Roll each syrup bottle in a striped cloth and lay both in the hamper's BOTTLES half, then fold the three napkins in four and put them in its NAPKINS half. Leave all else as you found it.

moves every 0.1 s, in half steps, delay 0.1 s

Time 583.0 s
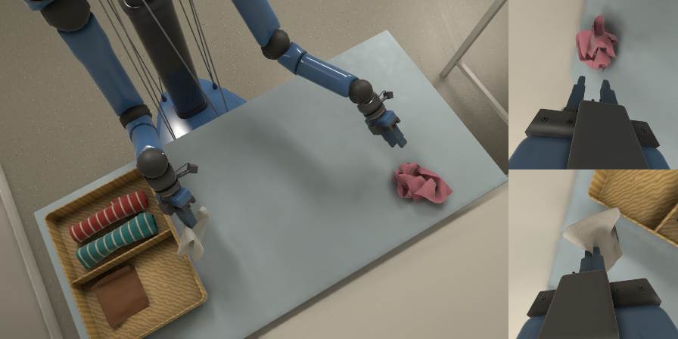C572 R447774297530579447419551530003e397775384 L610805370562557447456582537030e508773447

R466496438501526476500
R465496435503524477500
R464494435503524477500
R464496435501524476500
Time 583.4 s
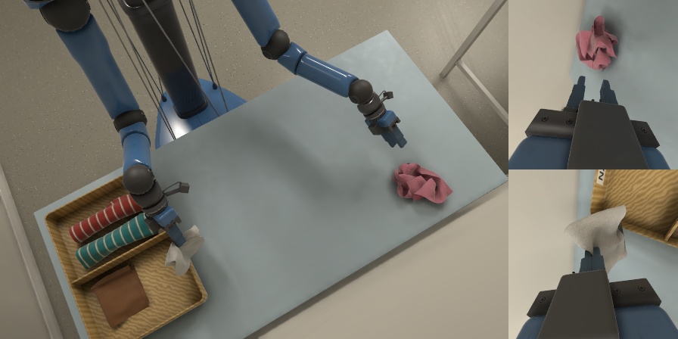C572 R439774283533575443437563545003e394774379 L610805370562557447456582537030e508773447

R465498435502522479500
R468496439500520482500
R471502443500514487500
R474508444498508490500
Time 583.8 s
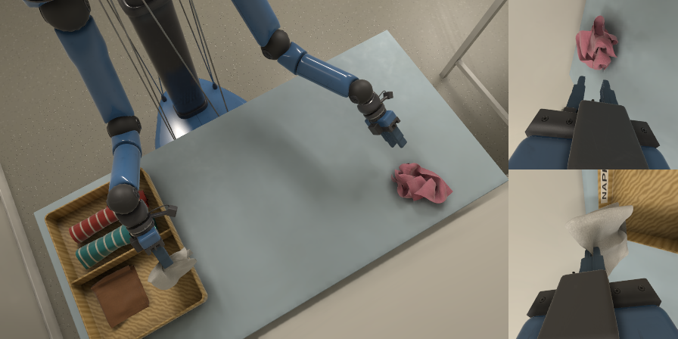C572 R432773269535570438457571555003e391770372 L610805370562557447456582537030e508773447

R476512445497506492500
R477518448497506492500
R482522455498506495500
R489524463498504495500
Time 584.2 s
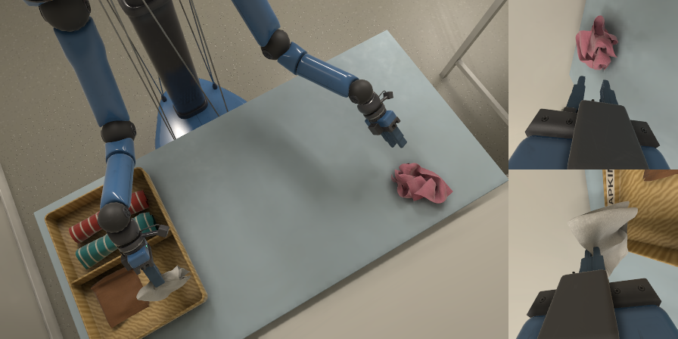C572 R426777255536567435466575557003e388766366 L610805370562557447456582537030e508773447

R497532474
R504540484496500498500
R504542491
R504538496498500499500
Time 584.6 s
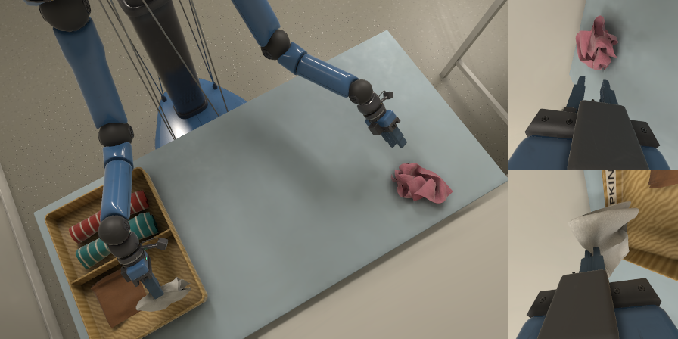C572 R426783250537565434468576556003e388765365 L610805370562557447456582537030e508773447

R502520496
R500506500
hold
hold
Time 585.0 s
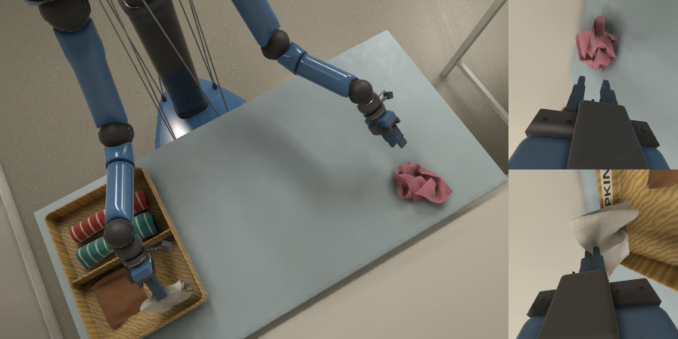C572 R426789249537564433468576556003e388766365 L610805370562557447456582537030e508773447

hold
hold
hold
hold
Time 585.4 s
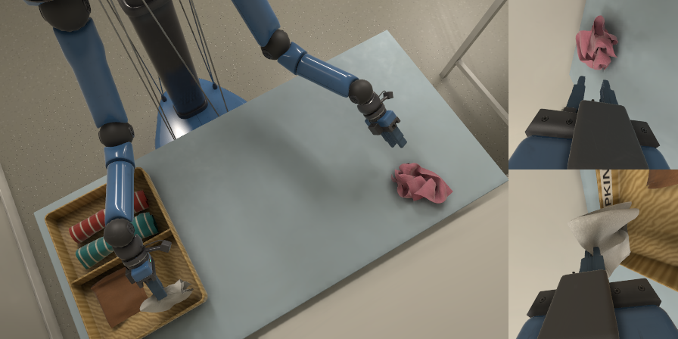C572 R426789249537564433468576556003e388766365 L610805370562557447456582537030e508773447

hold
hold
R506502487498500499500
R513506475496500498500
R517508471496500498500
